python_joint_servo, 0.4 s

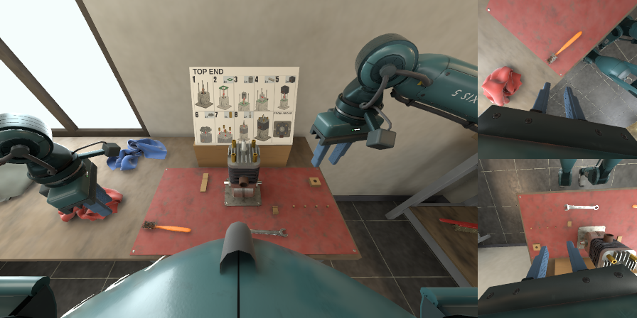R joints 94 55 -77 121 -80 102 57, 375 -209 313, 1 1 -100, -19 98 0, 36. L joints 105 87 -105 135 -89 89 -12, 301 328 231, 0 -1 -100, -87 -50 0, 28. Torso joints 447. Base. Head 0 46. Camera 110 0 590, 70 0 -72, 0 -100 0
right.servo_j([1.639, 0.962, -1.349, 2.117, -1.401, 1.777, 0.989])
right.gripper.move(0.036)
left.servo_j([1.833, 1.524, -1.827, 2.358, -1.556, 1.559, -0.213])
left.gripper.move(0.028)
torso.move(0.447)
base.move(0.000, 0.000, 0.000)
head.move(-0.001, 0.801)

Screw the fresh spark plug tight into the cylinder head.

right.servo_j([1.627, 1.053, -1.336, 2.167, -1.392, 1.784, 0.949])
left.servo_j([1.832, 1.523, -1.827, 2.358, -1.557, 1.560, -0.213])
